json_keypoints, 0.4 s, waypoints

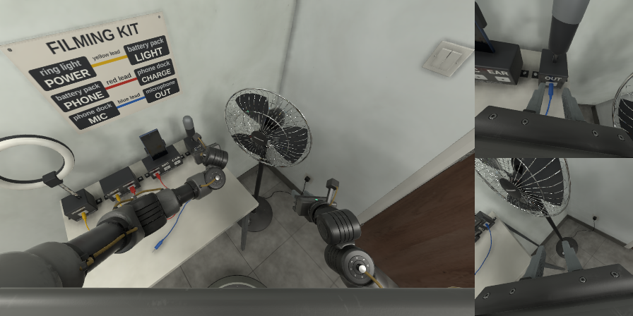R 433 -217 139, 75 11 -66, 1 -99 -15, 34. L 684 162 74, 69 40 -61, 51 -86 0, 34. Base. Head 0 52. Camera 125 0 740, 61 0 -79, 0 -100 0
{"right": {"points": [342.9, -230.0, 217.8, 432.4, -190.8, 143.0, 432.8, -243.7, 135.0]}, "left": {"points": [601.5, 114.0, 147.0, 697.4, 139.3, 74.3, 670.2, 185.4, 74.2]}, "base": [0.0, 0.0, 0.000], "head": [0.001, 0.913]}

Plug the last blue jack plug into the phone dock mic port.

{"right": {"points": [343.5, -230.6, 218.5, 432.3, -190.9, 143.3, 432.8, -243.7, 135.0]}, "left": {"points": [573.3, 111.3, 182.2, 674.7, 124.5, 114.0, 654.3, 174.0, 114.1]}, "base": [0.0, 0.0, -0.001]}
